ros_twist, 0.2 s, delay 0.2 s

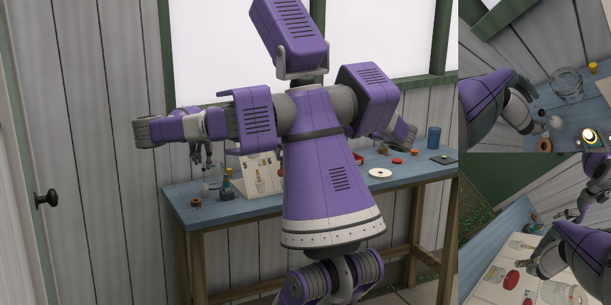R 429 -124 146, 43 -1 -90, 2 100 0, 2, tips 15 34 124, 16 58 126, 7 45 62, -10 43 56. L 525 150 139, 0 0 -100, -97 -26 0, 46, tips 15 -16 125, 23 -77 125, 6 -78 126, -10 -40 66. Base. Camera -1179 708 863, 87 -34 -36, -37 -93 -3

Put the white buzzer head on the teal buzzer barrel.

right_twist: {linear: {x: 0.000, y: 0.000, z: 0.000}, angular: {x: 0.00, y: 0.00, z: 0.00}}
right_gripper: {position: 0.000}
right_thumb: {thumb_x: 0.000, thumb_y: 0.000, thumb_z: 0.000}
right_index: {index_x: 0.000, index_y: 0.000, index_z: 0.000}
right_middle: {middle_x: 0.000, middle_y: 0.000, middle_z: 0.000}
right_ring: {ring_x: 0.000, ring_y: 0.000, ring_z: 0.000}
left_twist: {linear: {x: 0.001, y: 0.000, z: -0.147}, angular: {x: 0.00, y: 0.00, z: 0.00}}
left_gripper: {position: 0.047}
left_thumb: {thumb_x: 0.000, thumb_y: 0.000, thumb_z: 0.000}
left_index: {index_x: 0.000, index_y: 0.000, index_z: 0.000}
left_middle: {middle_x: 0.000, middle_y: 0.000, middle_z: 0.000}
left_ring: {ring_x: 0.000, ring_y: 0.000, ring_z: 0.000}
cmd_vel: {linear: {x: 0.000, y: 0.000}, angular: {z: 0.00}}
